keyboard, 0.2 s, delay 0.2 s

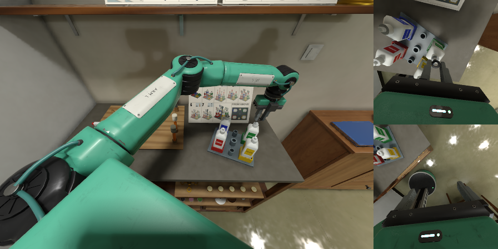R 512 194 88, 0 100 0, 87 0 -49, 110. L 361 423 454, 0 100 0, 100 0 -1, 23. Base. Head 29 46. Camera 1487, 0 72 70, 100 0 0

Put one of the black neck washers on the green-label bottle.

L> a1 f3 x2
